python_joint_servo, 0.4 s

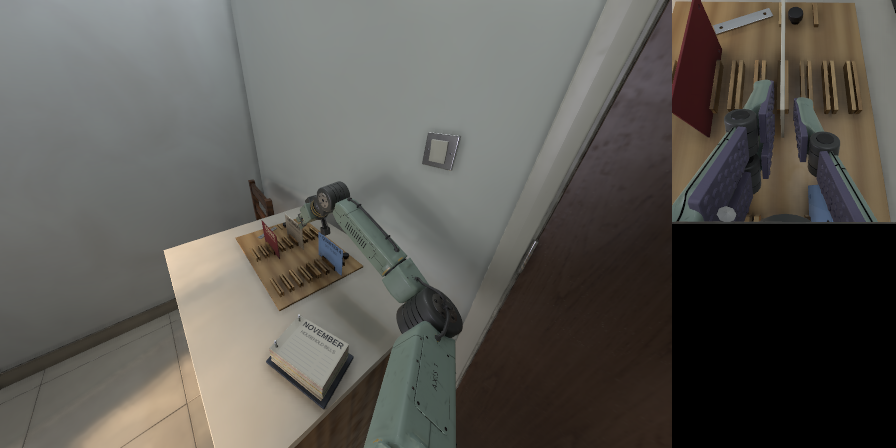R joints 22 79 -61 81 69 -67 5, 919 273 152, 51 56 -65, 74 -68 0, 14. Torso joints 618. Base. Camera 244 18 552, 85 17 -50, 20 -98 0
arm.servo_j([0.382, 1.379, -1.068, 1.419, 1.203, -1.171, 0.088])
arm.gripper.move(0.014)
torso.move(0.618)
base.move(0.000, 0.000, 0.000)

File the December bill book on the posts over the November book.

arm.servo_j([0.324, 1.347, -1.109, 1.328, 1.174, -1.092, 0.056])
